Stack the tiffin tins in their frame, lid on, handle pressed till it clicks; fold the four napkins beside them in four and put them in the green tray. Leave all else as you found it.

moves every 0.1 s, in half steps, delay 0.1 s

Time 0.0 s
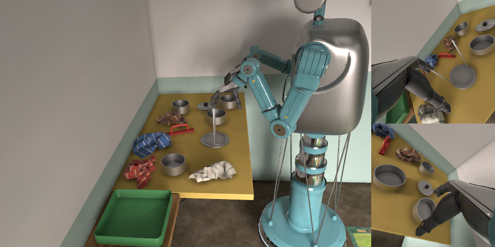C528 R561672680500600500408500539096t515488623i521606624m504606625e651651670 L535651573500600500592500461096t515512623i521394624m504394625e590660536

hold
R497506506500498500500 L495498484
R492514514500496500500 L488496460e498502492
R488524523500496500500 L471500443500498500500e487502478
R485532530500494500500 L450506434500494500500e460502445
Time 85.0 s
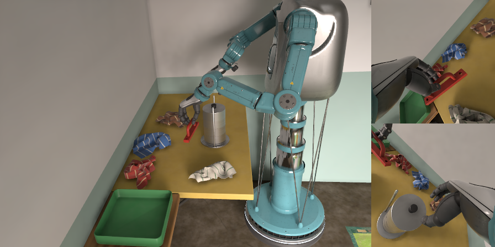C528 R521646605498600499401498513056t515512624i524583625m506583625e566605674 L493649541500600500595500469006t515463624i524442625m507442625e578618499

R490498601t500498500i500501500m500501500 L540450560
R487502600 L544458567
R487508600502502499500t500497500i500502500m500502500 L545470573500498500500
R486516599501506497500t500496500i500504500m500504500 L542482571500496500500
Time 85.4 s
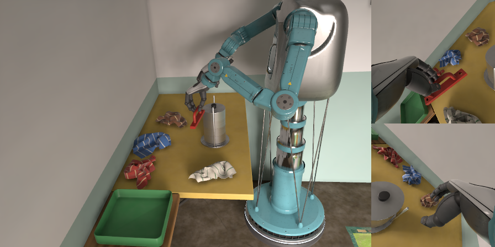C528 R518645627498600499401498513058t515510624i524583625m506583625e571603693 L502640552500600500595500469006t515463624i524442625m507442625e576620502

R486524599501508497500t500498500i500502500m500502500e537488566 L537492566500494500500
R485530597500508500500t500494500i500506500m500507500 L536498565500492500500
R486532590502510499500t500498500i500502500m500502500 L536500565503488501500
R488530574501510497500t500493500i500507500m500507500 L533500564503486501500
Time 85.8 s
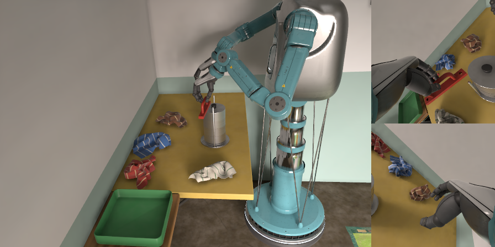C528 R516650648499600499402499517065t515507624i524587625m506587625e579601708 L510637567499600500596501474006t515463624i524442625m507442625e574625510

R491524552 L531498565501486502500
R496514528500502500500i500504500 L530498566500488500500
L528500567500488500500
L522500564501492502500
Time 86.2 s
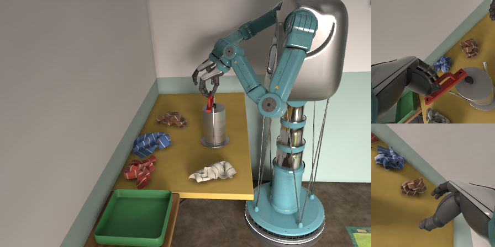C528 R514655660500600499402500522077t515501624i524593625m506593625e584601713 L517637581498600501599502484006t515463624i524442625m507442625e572630523

L515502556
L509506543502498499500
L508510533
L504510523
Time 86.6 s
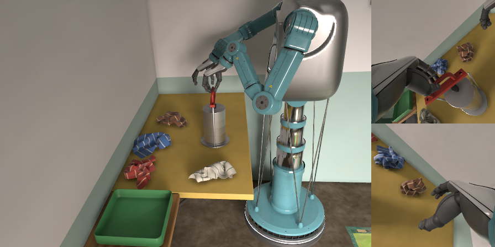C528 R514655660500600500402500522078t515500624i524593625m506593625e584601713 L521638593498600502599502488006t515463624i524442625m507442625e570632534

L502508515
L502504508
hold
L500500500
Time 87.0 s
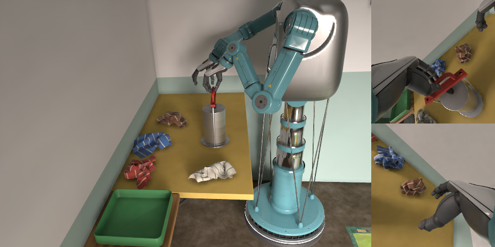C528 R514655660500600500402500522078t515500624i524593625m506593625e584601713 L522639597498600502599502488006t515463624i524442625m507442625e571633537

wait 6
L500502500
L500504500
L499508498
L499508498
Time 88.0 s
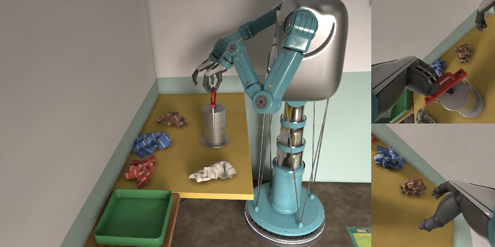C528 R514655660500600500402500522078t515500624i524593625m506593625e584601713 L522640597498600502599502488006t515463624i524442625m507442625e571633537

L500508500
L498510501
L500510500
L500508500
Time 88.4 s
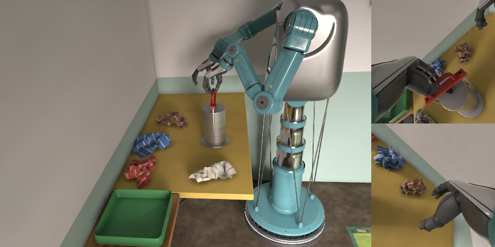C528 R514655660500600500402500522078t515500624i524593625m506593625e584601713 L521642597498600502599502488006t515463624i524442625m507442625e572633536

L500508500
L500508500
L500508500
L500506500
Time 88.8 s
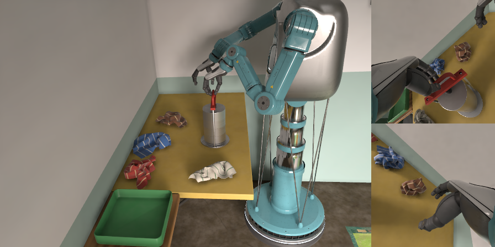C528 R514655660500600500402500522078t515500624i524593625m506593625e584601713 L521644597498600502599502488006t515463624i524442625m507442625e573634535

hold
hold
hold
L500502500t504473488i497516493m498514493
L500504500t504472487
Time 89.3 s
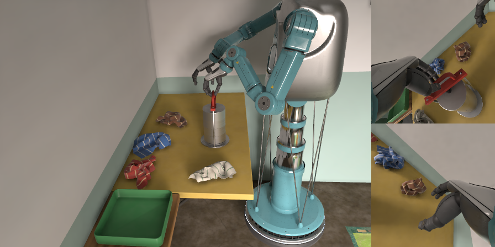C528 R514655660500600500402500522078t515500624i524593625m506593625e584601713 L521645597498600502599502488006t515463624i524442625m507442625e573634535

L500506500i497516492m499514493
L500506500m501513494
L500508500
L500510500
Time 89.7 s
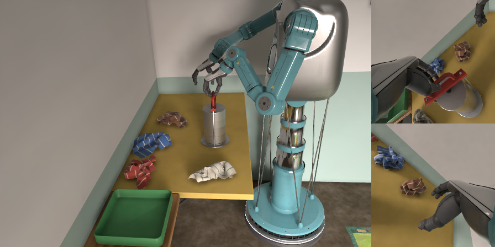C528 R514655660500600500402500522078t515500624i524593625m506593625e584601713 L521645597498600502599502488006t515463624i523443624m505443624e574634535

L500512500
L500512500
L500514500
hold
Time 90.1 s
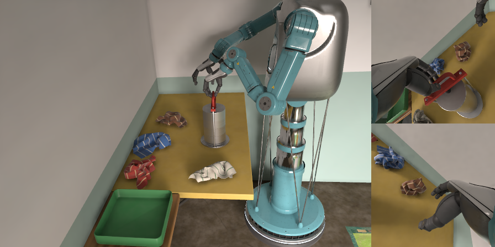C528 R514655660500600500402500522078t515500624i524593625m506593625e584601713 L521646597497600502599503488005t515464624i524443624m506443624e574634535

L500514500
hold
L502514499
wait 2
L500514500
hold
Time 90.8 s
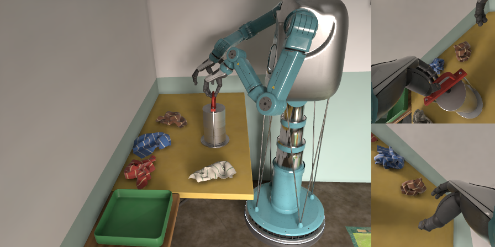C528 R514655660500600500402500522078t515500624i524593625m506593625e584601713 L521646597497600502599503488005t515463624i523444624m506444624e574634534

L502516499
Lt503477490i497514495m499510495
R500500500 L498500501t502482492i497513495
Lt501482492
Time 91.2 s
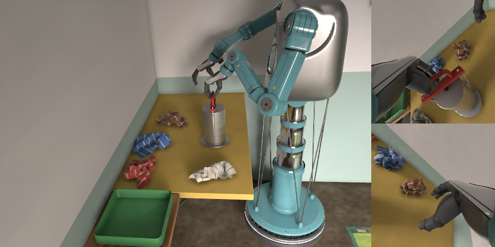C528 R514655660500600500402500522078t515500624i524593625m506593625e584601713 L522649597498600502599502488000t516455621i522447623m506450622e576634534

Lt503479490i499511495m500508496
L497500499
Lt503478489i499511495
hold
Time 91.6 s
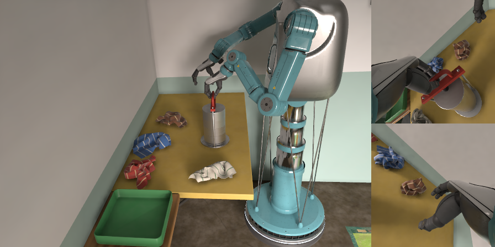C528 R514655660500600500402500522078t515500624i524593625m506593625e584601713 L522649597498600502599502488000t517456622i523448623m508451622e576634534

Li497512495
L498496501t502475487
hold
L498494501t498505502i501496501m499496503
L498492501t500493498i500502499m498502500
L498490501t501481491i498508497m498508497
L498490501t503472485i497513494m498512493
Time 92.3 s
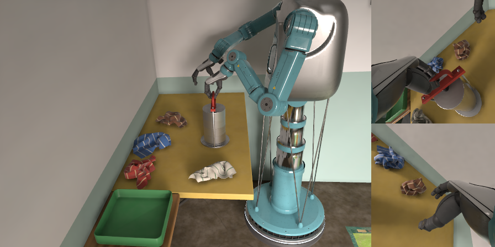C528 R514655660500600500402500522078t515500624i524593625m506593625e584601713 L522649597498600502599502488000t516458623i523446624m507450623e576634534

L498490501t503474486
hold
L502498499m499509495
L500498500
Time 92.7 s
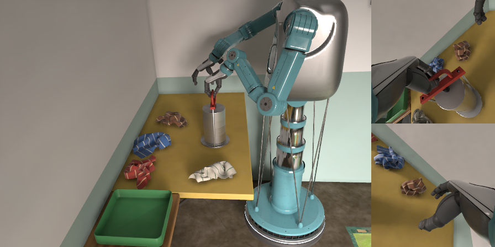C528 R514655660500600500402500522078t515500624i524593625m506593625e584601713 L522647597498600502599502488000t517453621i523446624m506453622e575634534

Li498513494m499508496
Lt503478488i498514494m500507496
hold
L500504500i496514494
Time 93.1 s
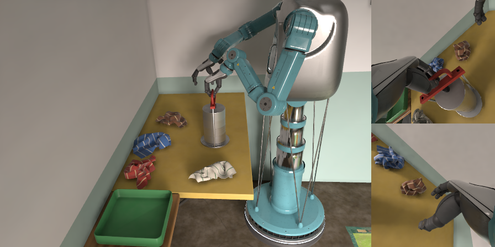C528 R514655660500600500402500522078t515500624i524593625m506593625e584601713 L522647597498600502599502488000t517452621i524446624m506455621e575634534

L500508500t502478488
L502512499
L502512499
L500514500
